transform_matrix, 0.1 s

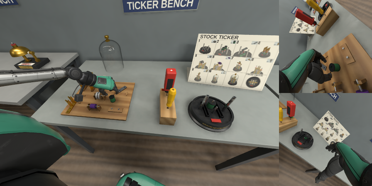R 417 -360 1098, 0 0 -100, 94 35 0, 96, tips 15 -12 123, 21 106 124, 4 106 125, -13 107 122, -28 104 102. L 442 367 870, 29 18 -94, -51 86 1, 27, tips 15 -18 125, 15 -76 126, 6 -43 74, -10 -40 66, -22 -39 59. Base. Head 24 38. Camera 139 35 1283, 63 32 -71, 40 -92 -6
right matrix: -0.346 0.938 0.002 0.417 0.938 0.346 -0.002 -0.360 -0.003 0.001 -1.000 1.098; gripper: 0.096; thumb: 0.015 -0.012 0.123; index: 0.021 0.106 0.124; middle: 0.004 0.106 0.125; ring: -0.013 0.107 0.122; little: -0.028 0.104 0.102
left matrix: -0.808 -0.515 0.287 0.442 -0.482 0.857 0.182 0.367 -0.340 0.009 -0.941 0.870; gripper: 0.027; thumb: 0.015 -0.018 0.125; index: 0.015 -0.076 0.126; middle: 0.006 -0.043 0.074; ring: -0.010 -0.040 0.066; little: -0.022 -0.039 0.059
base: 0.000 0.000 0.000
head: 0.413 0.668

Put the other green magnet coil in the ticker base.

left matrix: -0.808 -0.515 0.287 0.442 -0.482 0.857 0.183 0.367 -0.340 0.009 -0.941 0.866; thumb: 0.015 -0.017 0.125; index: 0.015 -0.075 0.126; little: -0.021 -0.039 0.060
